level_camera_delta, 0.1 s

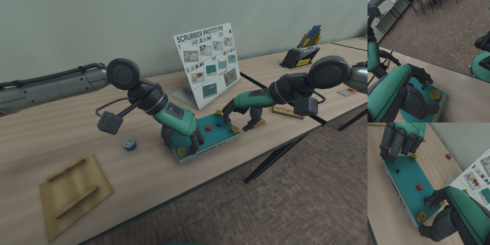R 175 296 275, 0 100 0, -83 0 55, 41, tips 15 19 125, 24 75 125, 6 75 125, -10 42 64, -22 40 58. L -7 296 188, 0 100 -1, -99 0 17, 42, tips 16 -18 124, 24 -75 126, 6 -75 125, -10 -40 63, -21 -39 59. Base. Head 0 26. Camera 368, 0 72 69, 100 0 0

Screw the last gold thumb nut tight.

R496493513500490500480t500512500i500490500m500489500r500500501l501499502 L496491506500488500480t499489500i500511500m500511500r500500503l500500501 B500500500
